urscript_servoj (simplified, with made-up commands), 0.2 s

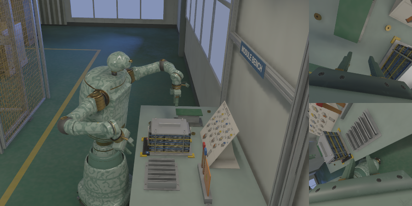R joints 111 96 -88 93 -91 105 -30, 421 -491 246, 26 52 -81, 1 -84 -54, 34. L joints 114 53 -96 112 -118 110 50, 473 241 195, 1 0 -100, 44 -90 1, 50. Torso joints 254. Base. Camera 961 -1739 1155, -28 86 -43, 95 32 2
right: servoj([1.9437, 1.6769, -1.5275, 1.6210, -1.5879, 1.8368, -0.5208])
right: rq_move(177)
left: servoj([1.9859, 0.9269, -1.6729, 1.9615, -2.0524, 1.9219, 0.8653])
left: rq_move(140)
set_torso([0.254])
set_base([0.000, 0.000, 0.0000])

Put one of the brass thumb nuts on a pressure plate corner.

right: servoj([1.9439, 1.6765, -1.5267, 1.6216, -1.5901, 1.8382, -0.5198])
left: servoj([1.9918, 1.0792, -1.7140, 1.9677, -2.0767, 1.9251, 0.7422])
set_base([0.000, 0.000, -0.0004])
